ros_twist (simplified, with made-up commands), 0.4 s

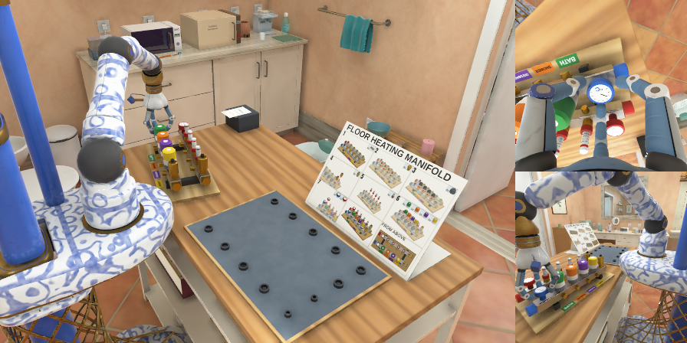R 373 492 109, -2 1 -100, 86 51 -1, 50, tips 0 -33 146, 28 16 146, -29 16 146. Base. Camera -97 -944 801, 47 71 -52, 84 -54 1

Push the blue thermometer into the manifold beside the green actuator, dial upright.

twist: {linear: {x: -0.002, y: -0.003, z: 0.050}, angular: {x: 0.00, y: 0.00, z: 0.00}}
gripper: {position: 0.053}
thumb: {thumb_x: 0.000, thumb_y: 0.000, thumb_z: 0.000}
index: {index_x: 0.000, index_y: 0.000, index_z: 0.000}
middle: {middle_x: 0.000, middle_y: 0.000, middle_z: 0.000}
cmd_vel: {linear: {x: 0.000, y: 0.000}, angular: {z: 0.000}}
